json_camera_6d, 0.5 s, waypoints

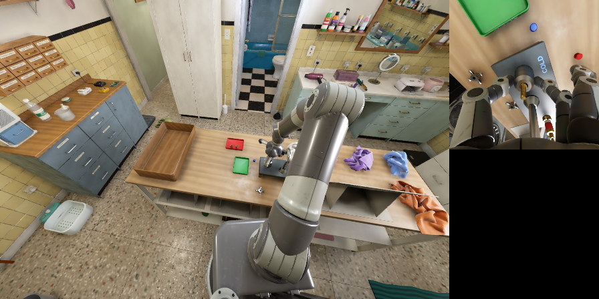R 292 77 987, 0 63 77, 62 -61 50, 36, tips 0 -31 176, 30 98 176, 0 28 178, -30 95 176. Base. Camera 925, 0 -63 -77
{"arm": {"position": [0.292, 0.077, 0.987], "rotation": [-0.784, -0.480, 0.393, 0.621, -0.605, 0.498], "gripper": 0.036, "thumb": [0.000, -0.031, 0.176], "index": [0.030, 0.098, 0.176], "middle": [0.000, 0.028, 0.178], "ring": [-0.030, 0.095, 0.176]}, "base": [0.000, 0.000, 0.000]}

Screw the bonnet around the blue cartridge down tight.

{"arm": {"position": [0.292, 0.076, 0.986], "rotation": [-0.905, -0.329, 0.270, 0.425, -0.700, 0.574], "gripper": 0.044, "thumb": [0.000, -0.036, 0.176], "index": [0.030, 0.098, 0.176], "middle": [0.000, 0.033, 0.178], "ring": [-0.030, 0.095, 0.176]}, "base": [0.000, 0.000, 0.000]}
